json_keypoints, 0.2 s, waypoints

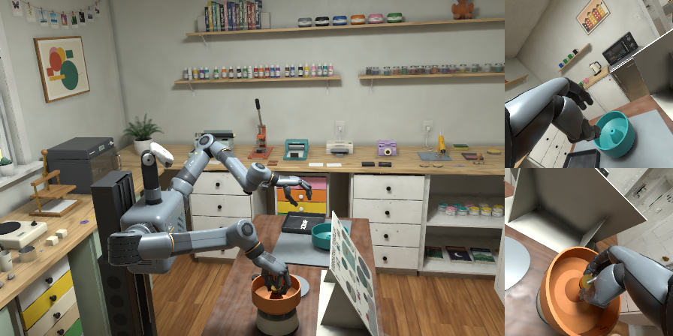R 551 -290 137, -1 0 -100, 98 -22 -1, 23, tips 18 26 123, 25 66 124, 6 65 124, -13 42 57. L 616 187 249, 45 8 -89, -87 -18 -46, 44, tips 17 -17 123, 26 -77 124, 6 -77 125, -15 -78 121. Base. Camera 689 -1487 943, -15 94 -31, 99 15 -5
{"right": {"points": [551.4, -289.9, 256.8, 529.6, -285.5, 136.9, 571.6, -294.9, 136.7], "thumb": [17.5, 26.0, 123.4], "index": [25.3, 66.1, 123.8], "middle": [5.6, 65.1, 124.2], "ring": [-13.5, 42.2, 57.1]}, "left": {"points": [562.7, 177.0, 355.4, 588.5, 181.4, 234.0, 644.4, 192.8, 263.1], "thumb": [16.7, -16.7, 123.3], "index": [26.3, -77.0, 124.4], "middle": [5.6, -77.3, 124.5], "ring": [-15.3, -77.6, 121.1]}, "base": [0.0, 0.0, 0.000]}

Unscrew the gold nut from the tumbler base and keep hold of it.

{"right": {"points": [551.9, -292.4, 255.0, 537.8, -294.4, 135.0, 565.7, -288.7, 135.0], "thumb": [18.6, 42.1, 119.3], "index": [24.4, 60.3, 122.2], "middle": [5.6, 57.5, 121.4], "ring": [-13.2, 41.5, 57.6]}, "left": {"points": [563.5, 176.9, 355.1, 589.4, 181.3, 233.7, 645.0, 192.7, 262.7], "thumb": [16.6, -17.0, 123.5], "index": [26.1, -77.3, 124.5], "middle": [5.6, -77.8, 124.2], "ring": [-15.6, -77.6, 121.1]}}
